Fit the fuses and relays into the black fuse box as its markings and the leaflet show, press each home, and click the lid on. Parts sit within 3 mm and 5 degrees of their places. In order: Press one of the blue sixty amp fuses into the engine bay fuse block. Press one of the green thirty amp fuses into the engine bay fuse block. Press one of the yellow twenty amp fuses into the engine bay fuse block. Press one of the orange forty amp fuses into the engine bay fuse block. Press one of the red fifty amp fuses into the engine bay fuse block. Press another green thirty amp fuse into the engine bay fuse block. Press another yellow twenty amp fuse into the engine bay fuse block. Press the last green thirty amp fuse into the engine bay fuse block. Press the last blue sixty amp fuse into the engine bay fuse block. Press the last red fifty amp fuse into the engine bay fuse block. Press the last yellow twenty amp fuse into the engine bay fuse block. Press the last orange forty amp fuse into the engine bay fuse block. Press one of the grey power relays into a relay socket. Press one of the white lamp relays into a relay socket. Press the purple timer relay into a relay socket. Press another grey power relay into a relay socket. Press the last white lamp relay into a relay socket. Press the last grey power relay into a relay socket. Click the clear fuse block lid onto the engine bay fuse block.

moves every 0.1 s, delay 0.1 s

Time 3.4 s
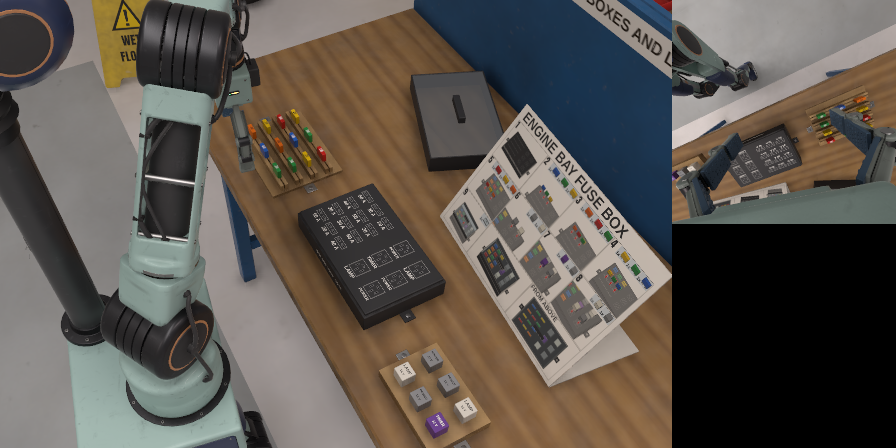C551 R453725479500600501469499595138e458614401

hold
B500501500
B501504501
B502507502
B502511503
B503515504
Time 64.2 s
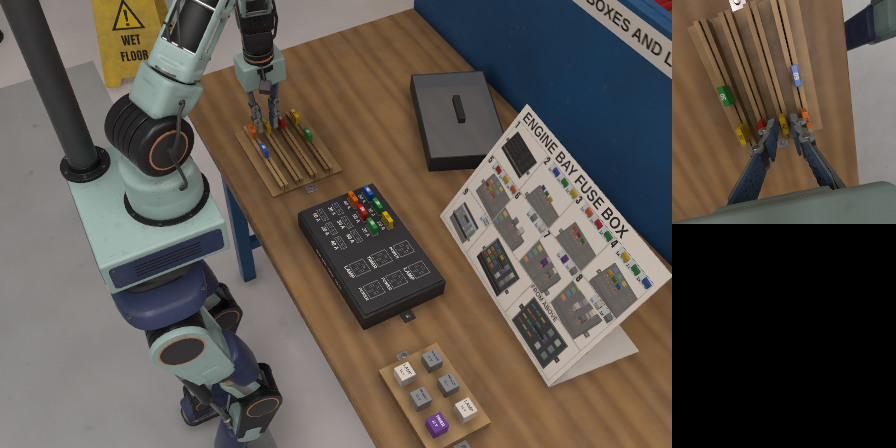C551 R457775546500600501411500454022e463629500

R500500500500499500478
hold
hold
hold
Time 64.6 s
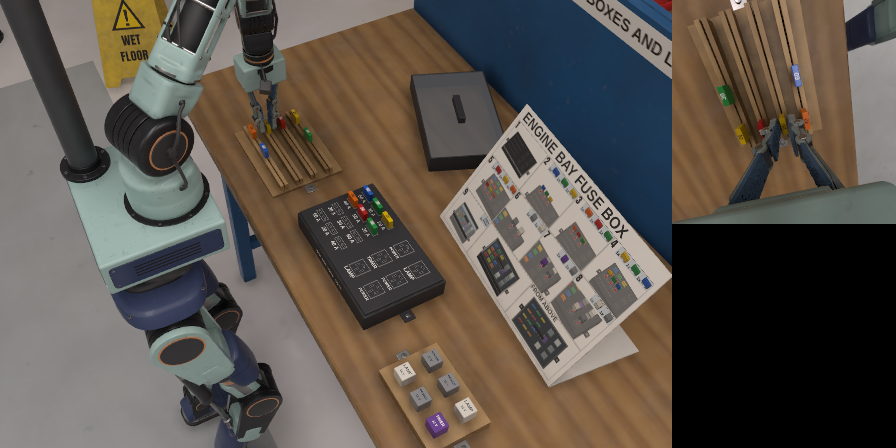C551 R457775546500600501412500453009e463629500

hold
hold
R500499500
R500494500
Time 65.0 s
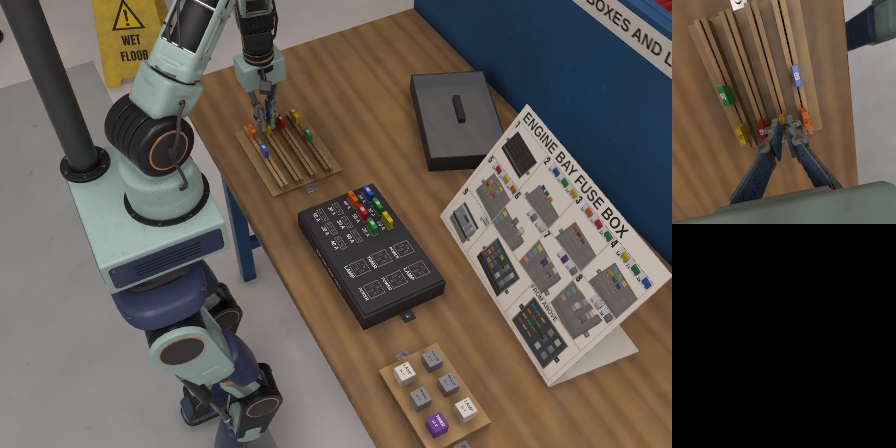C551 R457774546500600501412500453008e463629500

R500487499
R502478497
R504472493
R511470482
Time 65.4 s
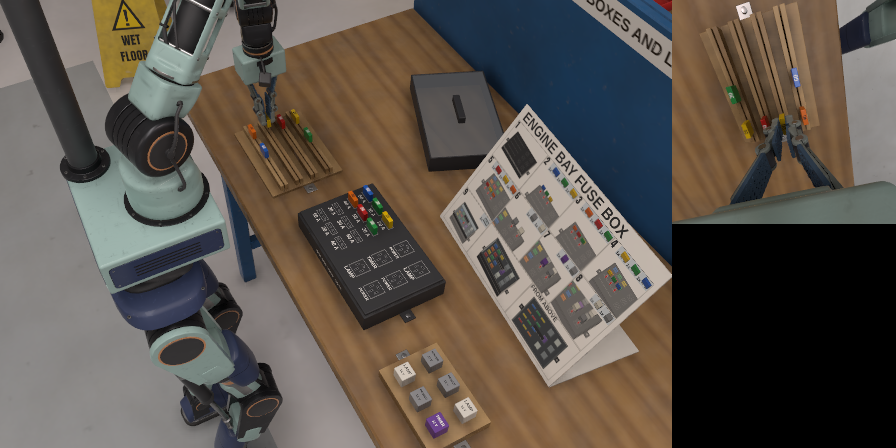C551 R458766545500600502412501453008e462624493

R518472471
R523479463
R525487459
R527493457
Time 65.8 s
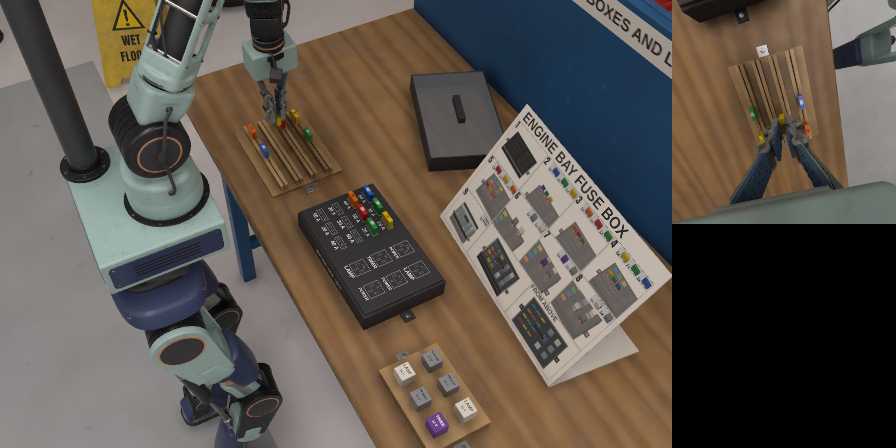C551 R467756530500600502412501453008e459616476

R527496457498501500500
R527499456
R527500457
R528501456
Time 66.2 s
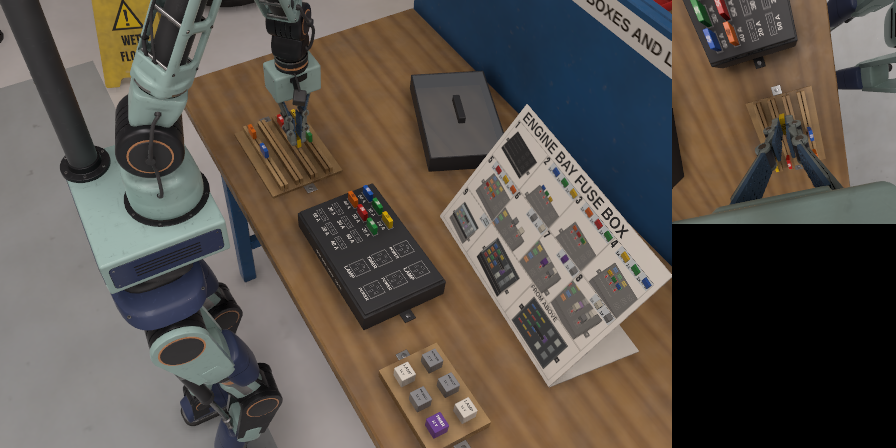C551 R481755509500600501411500454008e458613465

R527501456
R527502457
R525504460
R522507465
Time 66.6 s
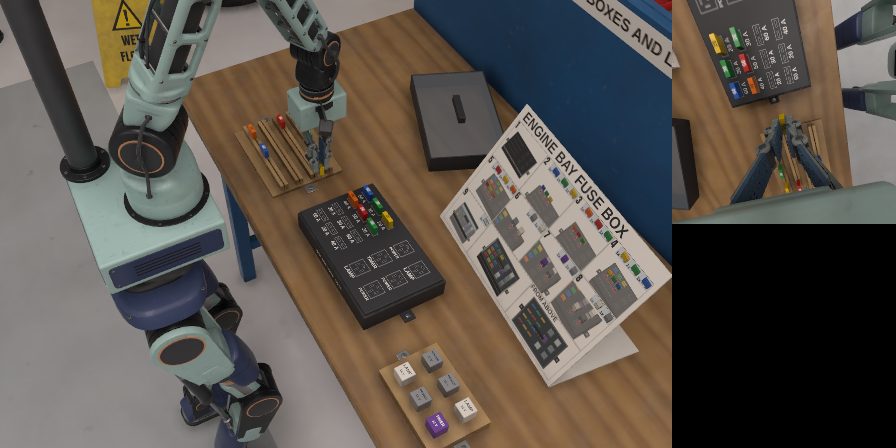C551 R492757491500600501411500454008e459613455

R519509470
R514511479
R509512485
R505511492
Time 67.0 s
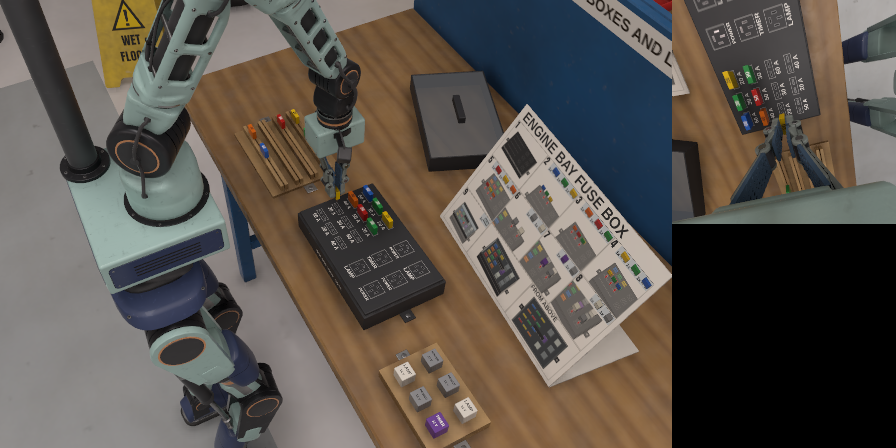C551 R497761482500600501411500454008e464616451

R502508497
R501505500
hold
hold
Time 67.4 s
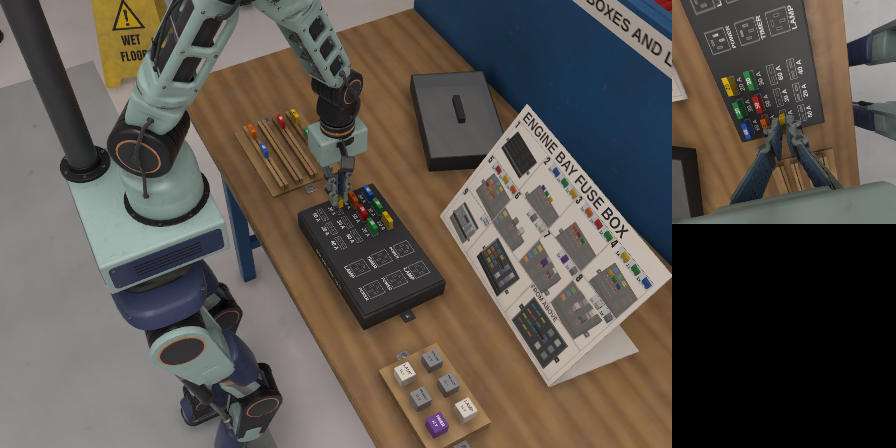C551 R498763482500600500411501454008e466617452

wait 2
R499502500
R499504500
R500505500
R501506500
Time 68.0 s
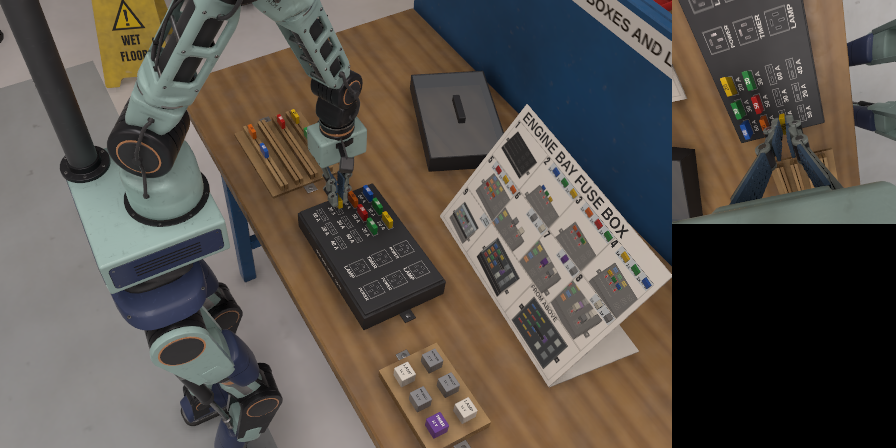C551 R498765482500600500411500454008e467618452

R501507500
R500508500
R500510500
R500510500
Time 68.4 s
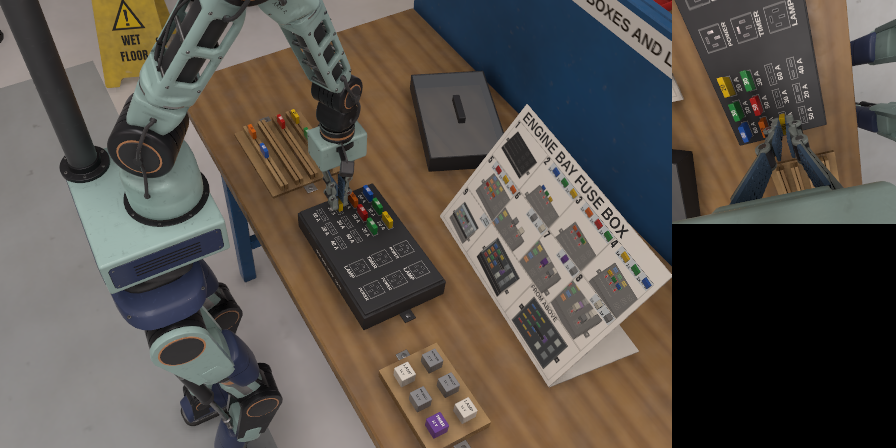C551 R498767482501600500411501454008e470619454

R500511500
R500508500500500500500
R500506500e505504499
R500503500
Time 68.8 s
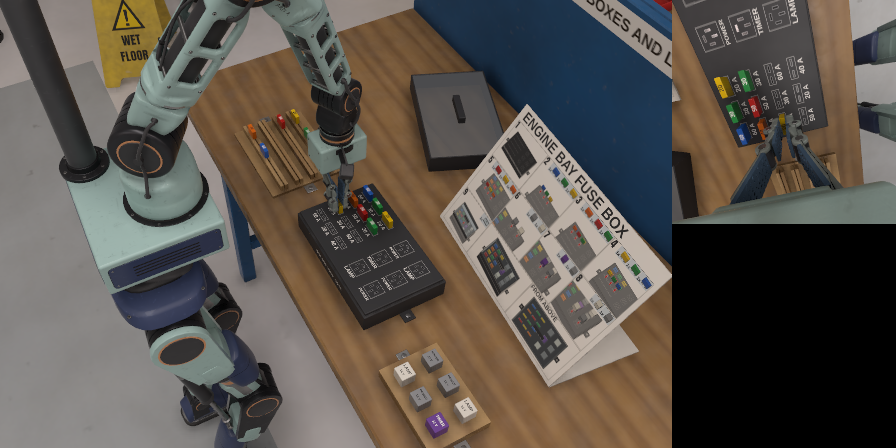C551 R498768482501600500411501454008e471619453

R500501500
R500499500
hold
hold
R500499500500500500514
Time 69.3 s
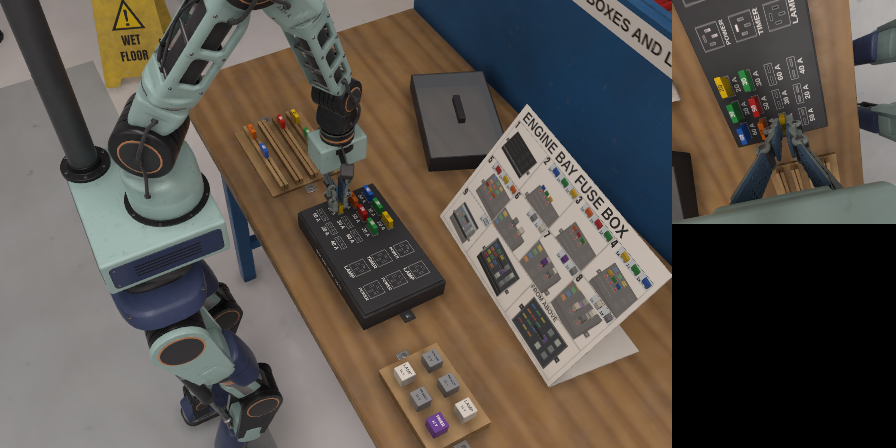C551 R498768482501600501411501454008e470619453

hold
hold
hold
R500499500
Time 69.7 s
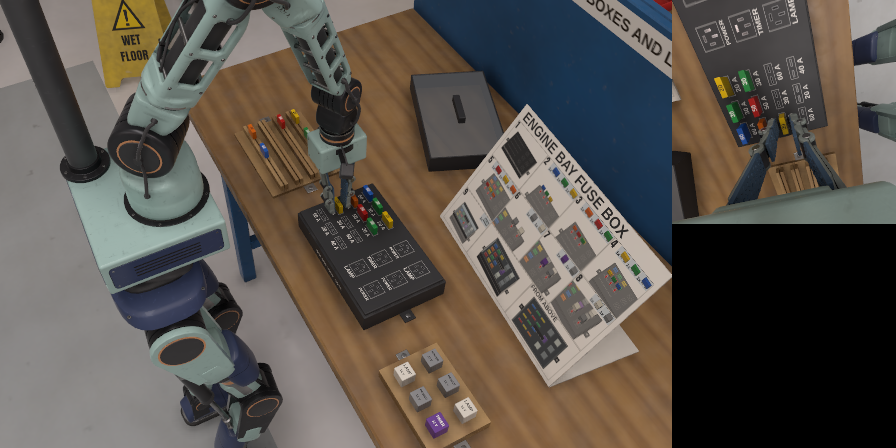C551 R498768482501600501411501454022e470619452

R500494500
R500488501
R497484509
R494483521
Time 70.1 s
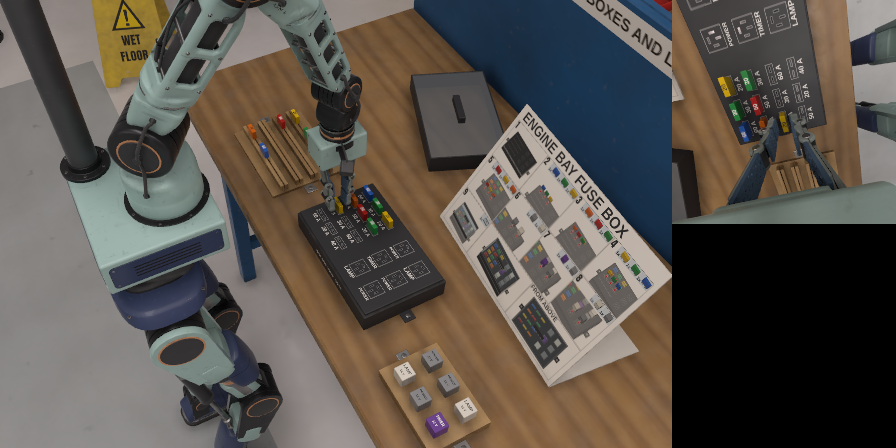C551 R497763483501600501411501454022e466617452

R490486533
R488491543
R486496548
R485498550
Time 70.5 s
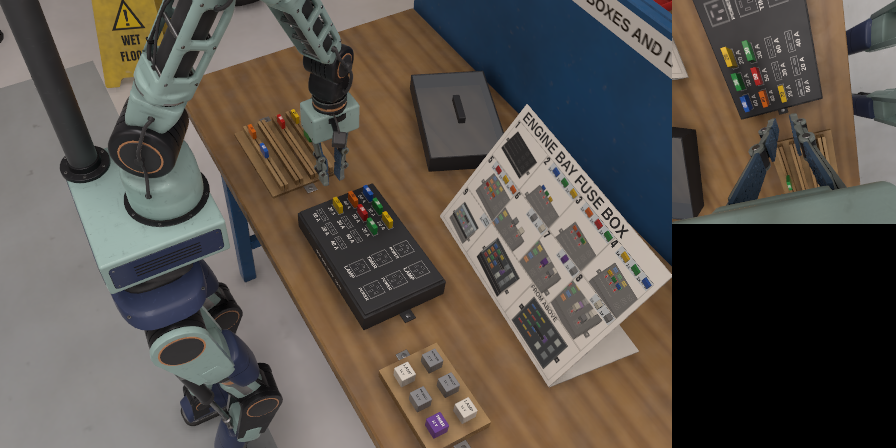C551 R493759498501600500411501454022e464616460

R485499551
R486501550
R486503549
R487504546
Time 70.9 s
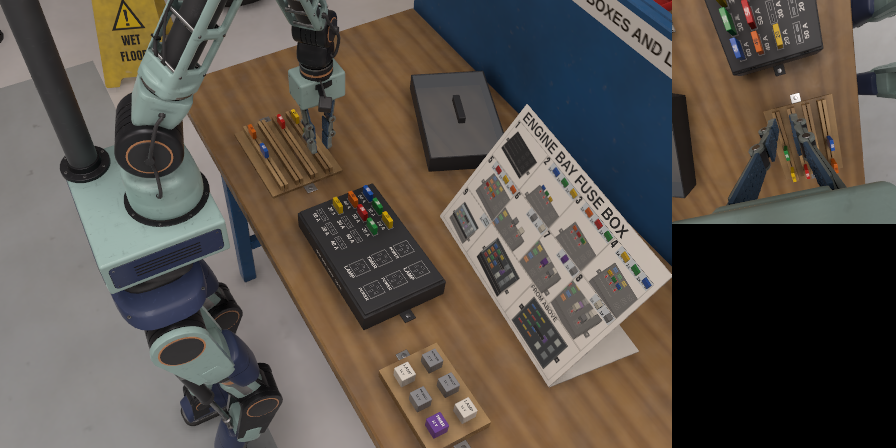C551 R487759520500600500411500454022e467619472

R488506541
R490509533501500501500
R493512525
R496513517
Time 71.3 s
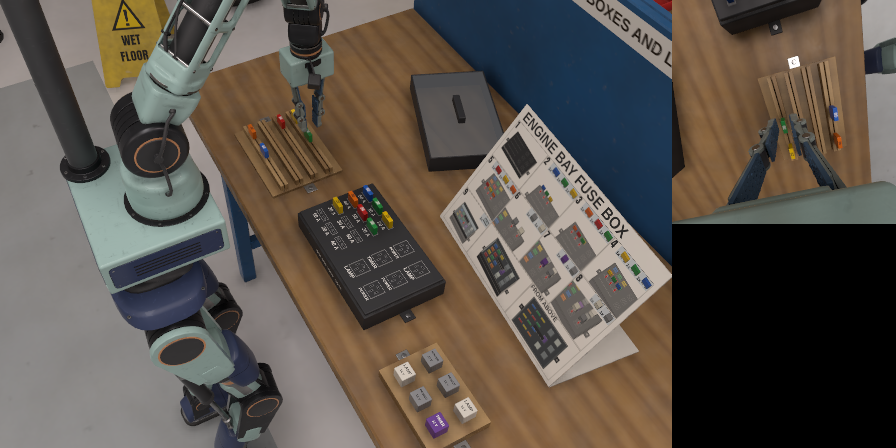C551 R482762536499600500411499454022e471625483

R498511509
R499508503
R500505500
hold
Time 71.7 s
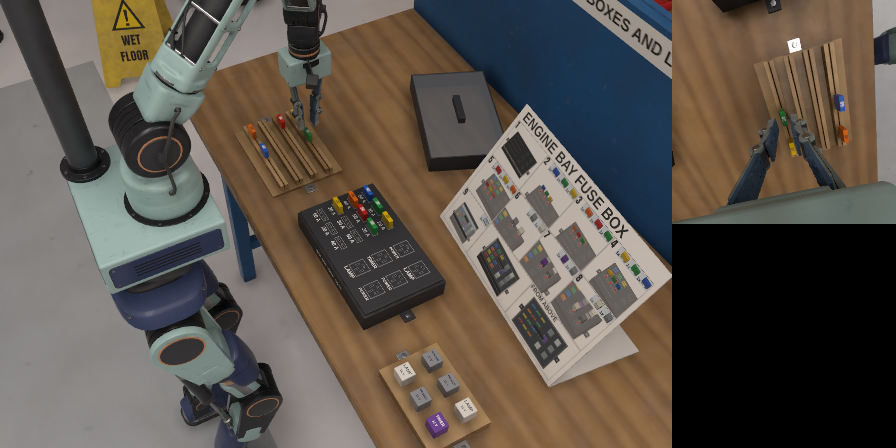C551 R481767540499600500411499454022e472627486

hold
hold
hold
R500506501
R500513501
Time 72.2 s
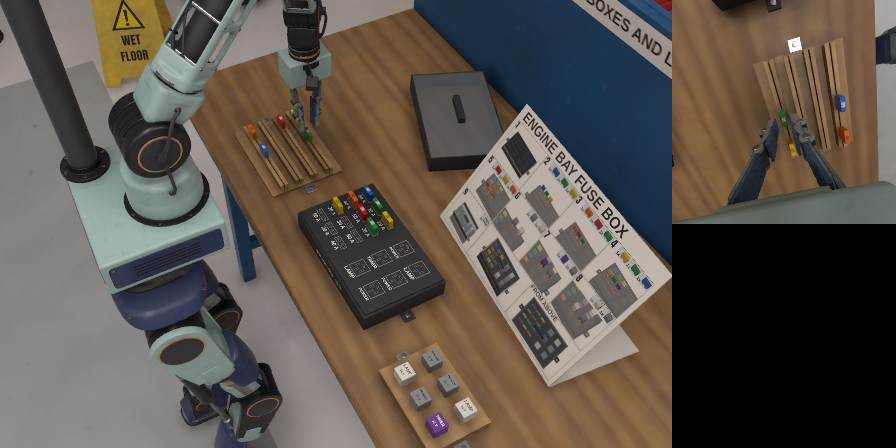C551 R481767540499600501411500454022e472628487

R500516501
R500515501
R500511500
R500507500
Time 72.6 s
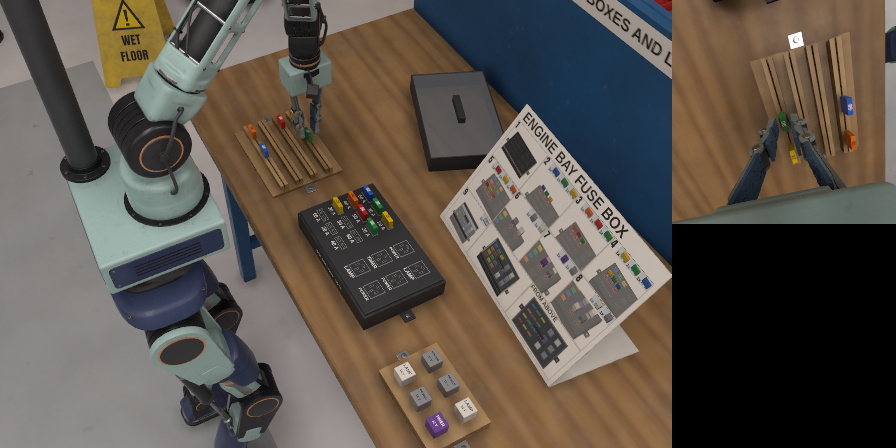C551 R481773540499600501411499454022e474631490

hold
hold
R500500500500500500478
hold
